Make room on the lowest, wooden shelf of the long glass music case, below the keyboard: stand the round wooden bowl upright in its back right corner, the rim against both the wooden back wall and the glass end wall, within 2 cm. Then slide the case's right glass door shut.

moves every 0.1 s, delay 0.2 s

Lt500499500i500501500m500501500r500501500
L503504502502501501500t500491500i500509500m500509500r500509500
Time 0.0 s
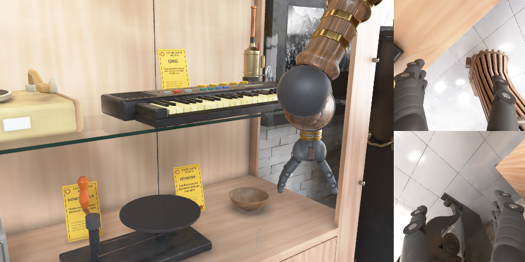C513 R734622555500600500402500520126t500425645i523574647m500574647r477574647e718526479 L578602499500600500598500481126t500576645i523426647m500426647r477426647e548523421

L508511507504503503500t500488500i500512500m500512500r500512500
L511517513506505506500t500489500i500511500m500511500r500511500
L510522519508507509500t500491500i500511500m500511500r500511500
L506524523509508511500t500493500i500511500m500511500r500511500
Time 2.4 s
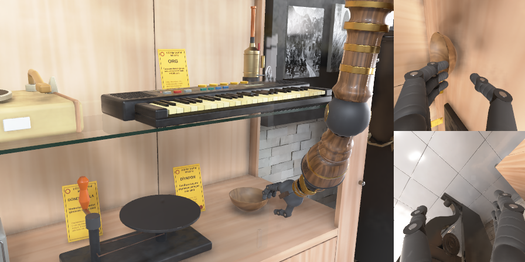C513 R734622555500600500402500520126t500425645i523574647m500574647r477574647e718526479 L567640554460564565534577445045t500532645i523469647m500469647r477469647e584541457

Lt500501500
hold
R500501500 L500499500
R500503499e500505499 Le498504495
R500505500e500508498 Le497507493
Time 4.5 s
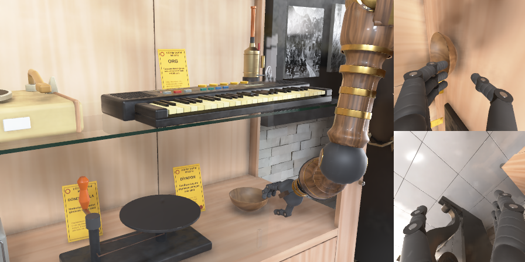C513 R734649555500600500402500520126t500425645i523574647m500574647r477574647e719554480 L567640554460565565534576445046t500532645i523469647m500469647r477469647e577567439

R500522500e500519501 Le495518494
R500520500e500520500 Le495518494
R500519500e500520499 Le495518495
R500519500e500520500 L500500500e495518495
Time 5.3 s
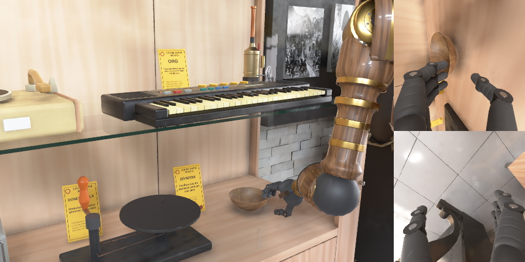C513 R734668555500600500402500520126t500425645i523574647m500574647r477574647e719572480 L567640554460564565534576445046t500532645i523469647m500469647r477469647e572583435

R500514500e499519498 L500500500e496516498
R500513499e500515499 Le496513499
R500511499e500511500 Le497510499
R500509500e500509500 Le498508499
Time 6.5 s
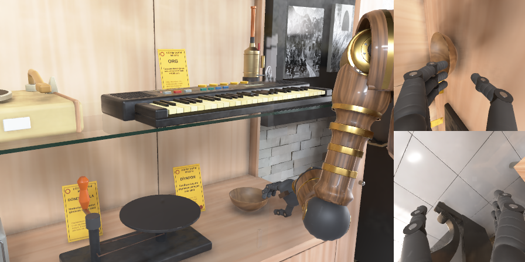C513 R734679555500600500402500520126t500425645i523574647m500574647r477574647e718584479 L567640554459564565534576445046t500532645i523469647m500469647r477469647e569593434

L489506519t500495500i500505500m500505500r500505500
L488508521t500495500i500505500m500505500r500505500
L488510521t500495500i500505500m500505500r500505500
L489511518t500495500i500505500m500505500r500505500
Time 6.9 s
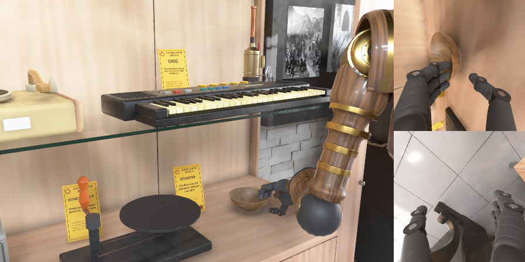C513 R734679555500600500402500520126t500425645i523574647m500574647r477574647e718584479 L562643562459564565534577445035t500527645i523475647m500475647r477475647e566594442

L492511513t500495500i500505500m500505500r500505500
L495509509t500495500i500505500m500505500r500505500
L497505505t500495500i500505500m500505500r500505500
Lt500495500i500505500m500505500r500505500
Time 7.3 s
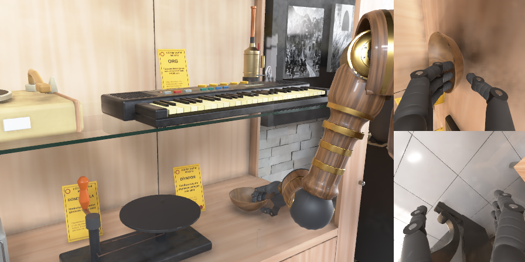C513 R734679555500600500402500520126t500425645i523574647m500574647r477574647e718584479 L558648569459564565534577445022t500521645i523481647m500481647r477481647e565594448

Lt500495500i500505500m500505500r500505500
Lt500495500i500505500m500505500r500505500
Lt500495500i500505500m500505500r500505500
Lt500495500i500505500m500505500r500505500
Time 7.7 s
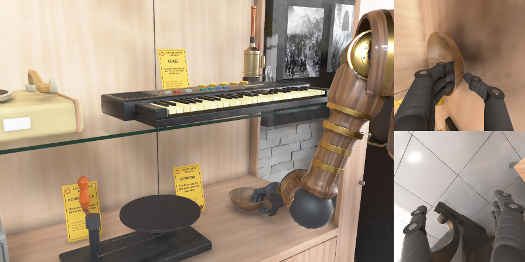C513 R734679555500600500402500520126t500425645i523574647m500574647r477574647e718584479 L558648569459564565534576445012t500516645i523486647m500486647r477486647e565594449

Lt500499500i500505500m500505500r500505500
Li500500499m500505500r500500499
Lt500500499m500505500
Lt500493497i500504498m500501499r500504498
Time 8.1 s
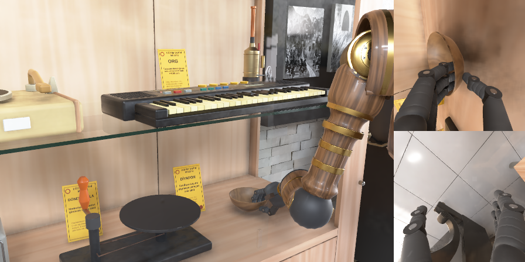C513 R734679555500600500402500520126t500425645i523574647m500574647r477574647e718584479 L558648569460564565534576445006t500515646i523489647m500492647r477489647e565594448

Lt500485494i500509497m500505497r500509497
Lt500478490i500513496m500509495r500513496
L500499501t500478489i500513495m500510495r500513495
L501494506500501500500i500513495
L502489512500502500500i500514494
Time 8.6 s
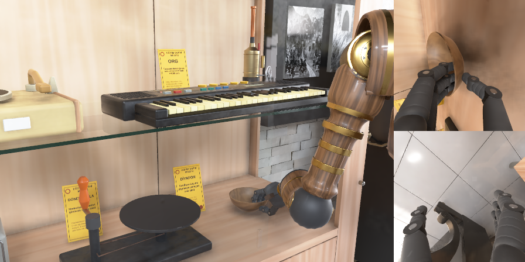C513 R734679555500600500402500520126t500425645i523574647m500574647r477574647e718584479 L558648569460565565534576445001t500512644i523489647m500494646r477490646e565594449

L503488522501503500500t500480490
L504489531501503500500
L504492540500504500500
L504493546499506500500
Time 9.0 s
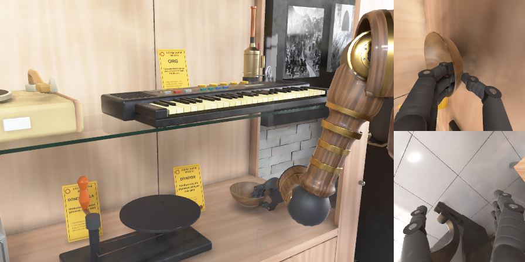C513 R734679555500600500402500520126t500425645i523574647m500574647r477574647e718584479 L559644576462564566532577444000t500512644i523490647m500494646r477490646e565595456

L504494550500507500500
L502496551500507500500
L501498551500508500500
L500499551500508500500
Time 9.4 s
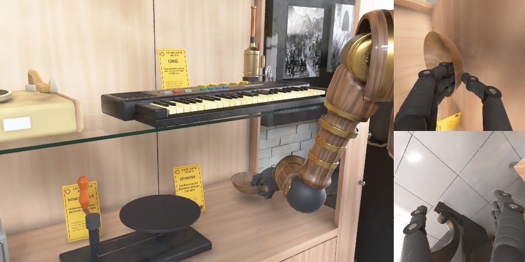C513 R734679555500600500402500520126t500425645i523574647m500574647r477574647e718584479 L561642601469565569526576441000t500512644i523490647m500494646r477490646e569593476

L500501549499508499500
L500503546499508499500
L500505540500507500500
L501507532500507500500
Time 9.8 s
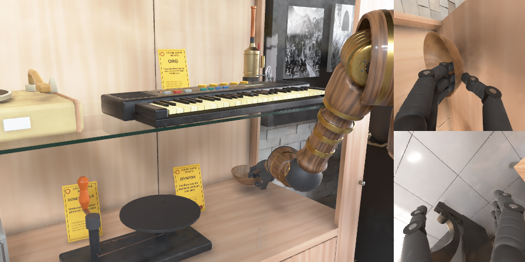C513 R734679555500600500402500520126t500425645i523574647m500574647r477574647e718584479 L561643620476566571520575437000t500512644i523490647m500494646r477490646e573585498

L501507522500506500500
L500507515500504500500
L501508510
L501506506501501499500
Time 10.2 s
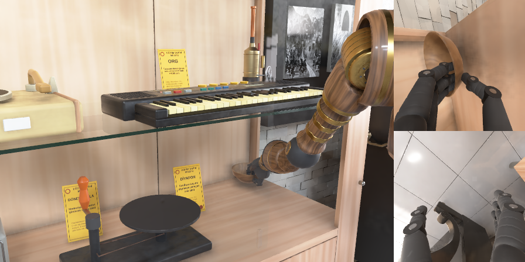C513 R734680555500600500402500520126t500425645i523574647m500574647r477574647e718584479 L561646633483566573514575435000t500512644i523490647m500494646r477490646e577575512

L501503503
L500500501500500500500
hold
hold
